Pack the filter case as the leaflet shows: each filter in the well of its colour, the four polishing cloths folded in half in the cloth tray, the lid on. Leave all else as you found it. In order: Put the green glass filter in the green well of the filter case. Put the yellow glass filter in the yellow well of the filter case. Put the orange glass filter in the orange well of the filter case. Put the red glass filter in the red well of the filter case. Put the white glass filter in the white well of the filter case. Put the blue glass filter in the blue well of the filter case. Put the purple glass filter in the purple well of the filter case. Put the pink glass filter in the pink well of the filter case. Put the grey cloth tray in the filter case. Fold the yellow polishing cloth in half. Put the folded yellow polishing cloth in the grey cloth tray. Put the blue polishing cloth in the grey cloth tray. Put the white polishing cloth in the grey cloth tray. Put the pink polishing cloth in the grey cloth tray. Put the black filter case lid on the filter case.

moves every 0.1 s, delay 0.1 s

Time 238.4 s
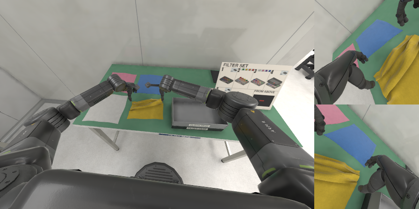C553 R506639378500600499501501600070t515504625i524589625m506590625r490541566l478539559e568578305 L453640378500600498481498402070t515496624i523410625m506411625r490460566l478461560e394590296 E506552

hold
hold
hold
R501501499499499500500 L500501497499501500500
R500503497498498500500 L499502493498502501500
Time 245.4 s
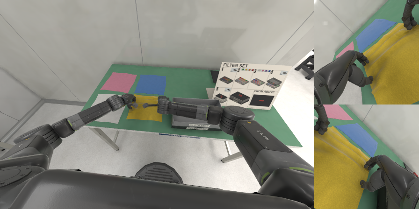C553 R503654364501599514502486599044t515520624i524579626m506579625r490540566l479539559e573590300 L451654368502599514481514403045t515481624i524421625m506421626r490460566l479461560e389598283 E506552

R501504498495500500500t500486501 L501504499495500501500t501512500
R501504498494500500500t501486501 L501504498494500501500t500512500e503496508
R501505497494500500500t500486500 L501504497494500501500t500511500e503496508
R501505497494500500500t500486500 L500504497494500502500t501511501
R501505497495500500500e497497502 L501504498495500502500t500510501
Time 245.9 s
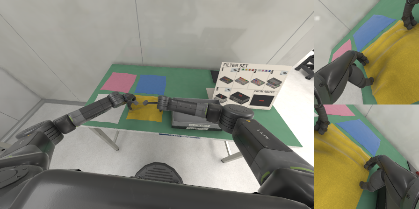C553 R503654364501600505503495600048t515516624i524579626m506579625r490540566l479539559e572589301 L451654368501600505481505402049t515485624i524421625m506421626r490460566l479461560e390596286 E506552

R501505497495499500500t500487500 L501504498495500501500
R501505497496499500500t500487500 L500505497495500501500
R501505497496500500500
Rt500496500i500499500 Lt501503500i500501500m500501500
Rt500515499i500494499m500495499r500500499l500500499 Lt501485499i499505500m500507499r500500498l500500499
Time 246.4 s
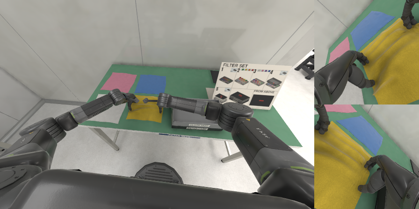C553 R503655364500600499502501600060t515505625i524580625m506580625r490540566l479539559e570588302 L451655369499600499481499402058t515493625i524421625m506420625r490460566l479461560e391596289 E506552

Rt501528497i499489499m500490498r500500497l500500497 Lt501473496i499511499m500512498r500500497l500500497
Rt502534494i499484498m500486497 Lt502467494i499513498m499516497r500500497l501500497
Rt501521495r500500497l500500497 Lt502476495i499514498m500512498r500500497
Rt500506499m500495500r500500497 Lt500493499r500500497l501499498
Rt499495502i499489499r500500497l501501498 Lt499504502i500509500m500502501r500500497l500500498
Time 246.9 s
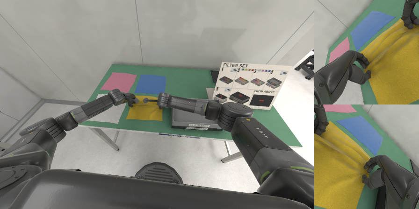C553 R503655364500600499503501600016t517539619i524573625m506566622r490540562l479540556e570588302 L451655369500600500481500402014t517461620i523429624m506435622r490460562l479461556e391596289 E506552

Rt499492503i500492500m500500502r500500497l501501498 L500503496t499507503i500506500r500500497l500500498
Rt499493503r500500497l500501498 Lt499507502m500500501r500500497l500500498
Rt500495501r500501498 Lm500500501r500499498l500499498
Rt500497501 Lt500504501i500505500
Rt500497501m500500501r499501501l500500501 Lt500503501i500504500m500500501r499498501l500499501
Ri499493500m500501501r499500502l500499502 Lt500503501r499499502l500500502
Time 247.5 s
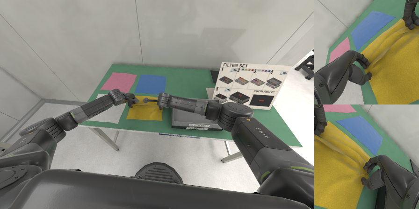C553 R503655365500600499503501600025t515529623i524572626m506566624r490541558l479541553e570588302 L451655369500600500481500402021t515470623i523432625m506436624r491459558l479460553e391596289 E506552

Rt500498501r500500503l500499503 Lr500500503l500501503
Rt500499500r500500503 Lr500501503
Rt500498500i500496499m500503500l500500502 Lt500501500r500501503l501501502
Rt500493500i500502498m500510500r500500502l500500502
Rt500488500i500508498m500516500r500500502 Ll501500501
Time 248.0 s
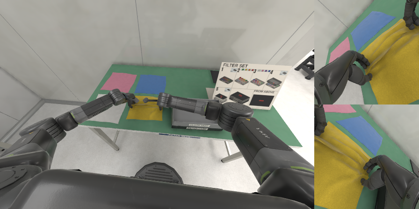C553 R503654365500600500503500600029t515526624i524572626m506566625r490541562l478540556e570588302 L451655369500600500481500402024t515472624i524432626m506436625r490460562l478461556e391596289 E506552

Ri500508499m500516500r500500502l500500502 Lt500501500r500500501l500500501
Rt500492500i500507500m500513500r500500502 Lm500499500
Rt500492501i500507501m500509501l501500501 Lr500500501l500500501
Rr500499501
R501504499499500500500t500495500i501507501m501504502r500499501l501499501 Lr500500501
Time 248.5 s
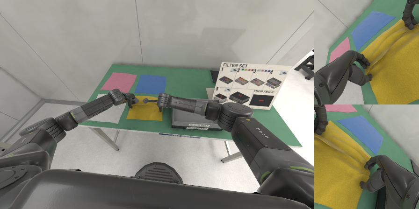C553 R503655364500600499502501600049t515516624i523577624m506583624r490541565l478540559e570588302 L451655369500600500481500402025t515474624i524431626m506435625r490460564l479461558e391596289 E506552

Rm501503502
Ri501507501
Rm501502502
Rt500502500
Rt500503500m501501502
Ri501505501
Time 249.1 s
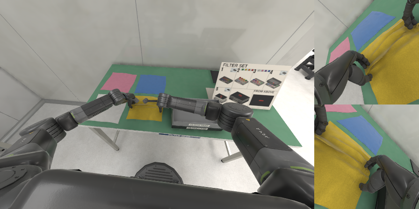C553 R503655364500600499503501600055t515511624i523580625m506582625r490540566l479539560e570588302 L451655369500600500481500402025t515474624i524431626m506435625r490460565l479461558e391596289 E506552

Rm501501501
Rm500501501
Ri501503500m500500501
Rt500504500i500497500m500496500 Lt500496500i500506499m500502500
Rt500505500i500496500m500495500 Lt501487497i499511498m500506498r500500498l500500499
Ri500495500m500495500 Lt502478493i499515496m500511496r500500497l501500497
Rt500504500i500495500m500495500 Lt502477491i498518495m500511495
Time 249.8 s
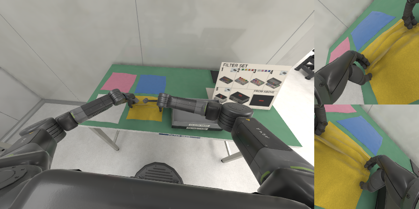C553 R503655364500600500503500600048t515517624i524579626m506580625r490540566l479539560e570588302 L451655369500600500481500402019t515469623i524432626m506438624r490460564l478461558e391596289 E506552

Ri500494500m500495500 Lm500508497r500500497l501499498
Rt500503500m500495500 Lt501489496i498510497m499507498r500500497l500499498
Rt500503500i500494500m500499500 Ll500500498
Rt500503500i500499499 Lt501487495i499512496m499508497r500499497l500500498
Rt500503500 Lt502486494i499513496m500509497l500499498
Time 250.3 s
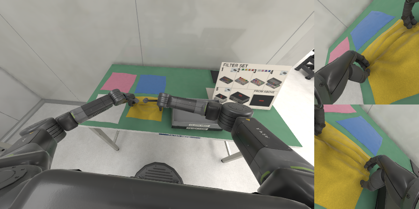C553 R503654365500600500503500600041t515521624i524577626m506577626r490540566l479539560e570588302 L451655368500600499481499402000t516456620i522441624m506445622r490460559l479460554e391596289 E506552

Rt500503500 Ll500499498
R501505496t500503500i500499500m500499500 Lt501485494i498513496r500499498
Rt500504500m500500501 Lt501484493i497514495m499509496l500499499
Ri500500501 Lm499510496r499499499
Rt500504500 Lt501483492i497515494m500510495r499499499
Rt500504500
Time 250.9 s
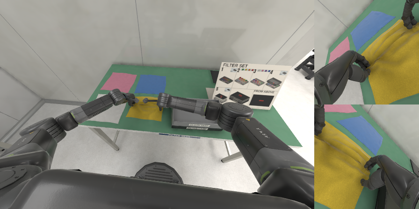C553 R503655364500600499503501600039t515525625i524579626m506580625r490540566l479539560e570588302 L451655369500600499481499402000t517456621i523442625m505447623r490458556l478458551e391596289 E506552

Rt500504500 Lr500499500
Rt500504500
Rt500504500 Lm499510495
Rt500504500
Rt500505500
Rt500506499i500500499 Lt501482492
Rt500507499m500499499
Rt501510497i500494499m500495499r500500499l500500499
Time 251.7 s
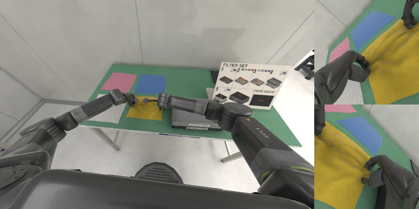C553 R503654364500600499503501600035t515530625i523579625m506580626r490540566l479539560e570588302 L451655369500600499481499402000t517456621i523442625m507447624r490457556l478458551e391596289 E506552

Rt502520493i499489499m500489498r500500497l500500498
Rt504529488i499485498m500485497l501500497
Rr500500497
Rt501511495i499487498m500493498r500500497l501501497 Li498516495
Rt500503499i499488497m500496499r500500497
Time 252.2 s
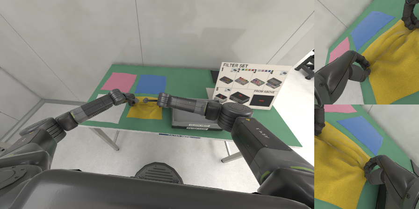C553 R503655364500600499503501600000t518558614i523571625m506566622r490540563l479539557e570588302 L451655369500600499481499402000t517456621i523442625m507447624r490457556l478458551e391596289 E506552

Rt499501501i499489498m500497500r500500497l500500498
Rt497476510i501504501m500505503r500500502l500500502 Lt501480491i497516494m498511495
Rt497481510m500501504r500500506l500499505
Rt498487507 Lm499511494
Rt500496503m500498502 Lt501479490i496516493m500510494
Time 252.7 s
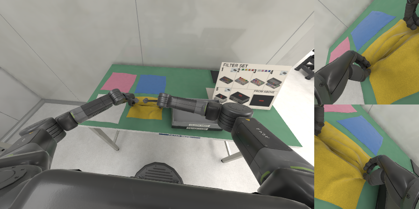C553 R503655364500600499502501600009t515544623i524569625m506565624r490540565l479539558e570588302 L451655369500600500482500402000t518457622i525443626m505449624r490457556l478458551e391596289 E506552

R501500499500500500500t500502501m500497501 L501499500500500500500i496517493
R501500499t500503501m500501501
hold
Rt501504499m500499499 Lm497511494
Rt502513495i499492499m500491498r500501498l500501499
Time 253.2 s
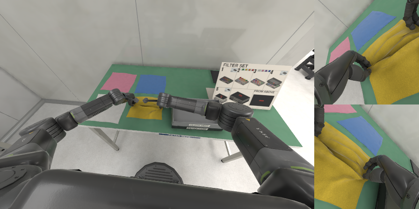C553 R503654364500600499502501600008t514545625i524572625m506564625r490540566l479539559e570588302 L451655369500600500482500402000t519457622i526444626m508449624r490457556l478458551e391596289 E506552

Rt503522490i498487498m500486496r500500497l500500497 Lt500478490
Rt503524488i498485497m500486495r500500497l501500497
Rt502518490i499491497r500500497l501500497
Rt501516491i499491497r500500497 Lm502507496
Rt501518491i499489497m499489496r500500497l500500498 L501499499
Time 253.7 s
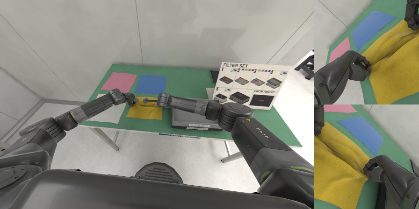C553 R503655364500600499502501600000t517557620i523565624m507556624r490540562l479539556e571588302 L451655369500600500482499402000t519457622i526443626m504452623r490457556l478458551e391596289 E506552

R501498499m499489495r500500497l500500498 L501498499
R501497499l500501498 L501496499m498509495
R500496499i498488496r500501497l500501498 L501495499i494518493
R500495499l500501498 L501495499
R500494499i498488496r499501498 L500496499m502506496
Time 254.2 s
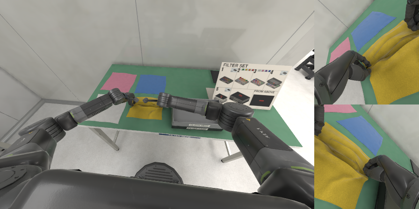C553 R503654364500600499502501600000t518559621i524565625m506553623r491540558l479540553e571588302 L451654369500600500482499402000t519456622i526443626m503454622r490457556l478458551e391595289 E506552

R501493499r499501499l500501499 L500494499t500478489
R501491499r499502499 L500490499
R501488499l500501499 L501487499
R501486499 L501485499
R501486499 L501485499
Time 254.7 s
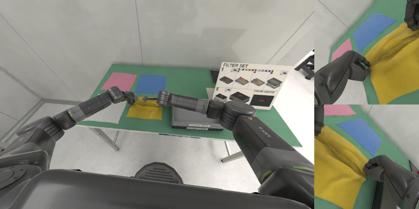C553 R503650364500600499502501600000t518559620i524565625m506552623r490542556l478542551e571586302 L451650368500600500482499402000t519457623i525444626m503454622r490457556l478458551e390594289 E506552

R501485500t500510492i498489497m499493497r500501499 L501485500
R501485500t499501496i499494498m499497499r500501498l500501498 L501486500
R501486499t498493500i499498500m500501501r500501498 L501486499
R501489498t498489503i500502501m501505503r500501499l500501500 L501488498
R501493499i500502501r500499502l501499502 L501492499
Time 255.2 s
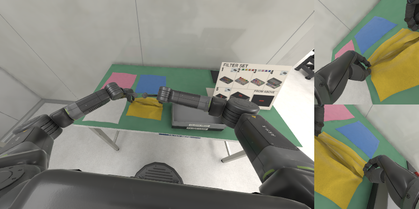C553 R503643364500600499502501600000t517555620i524564625m505551622r490544554l478543549e573583303 L451643369500600500482500402000t519457623i525444626m503454622r490457556l478458551e389592290 E506552

Rt497488504i500498501m500502503r500497512l501496511
Ri500495500m500498502r500497511
Ri500494500
Ri500493500
Rt498499500i500494499
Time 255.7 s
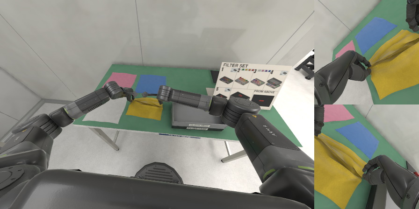C553 R503642364500600499502501600000t516543624i524560626m506551626r490540566l478539560e573583303 L451642369500600500482499402000t519457623i525444626m503454622r490457556l478458551e389591290 E506552

Ri500493499 L501501498
Rt499498500i500494499 L501505498
Ri500496500 L501506497
Rt499502499i499500499m500497498l501500499 L501504498
Rt500511496i498497498m500494496r500500498l501501498
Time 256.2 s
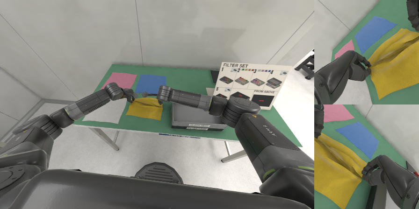C553 R503642364500600499502501600000t515541624i524552625m506551626r490540566l478539560e573583303 L451644368500600499482499402000t519457623i525444626m503454622r490457556l478458551e389592290 E506552

Rt501517493i498494497m499491495r500500497l501500497
Rt500507497i499498499m500496498r500500497l501500497
R500499498t499502499i500501500m500499499 L501499498t500480490i495516493m502505496
R499499494t499492501i501508501m501509501r500500501l500500501 L501501497t498495497i497504497m502495500r500502502l500501501
R497500489t499479502i502517502m500522502r500500502 L501503494t497516501i499488499m502479503r500501505l500501504
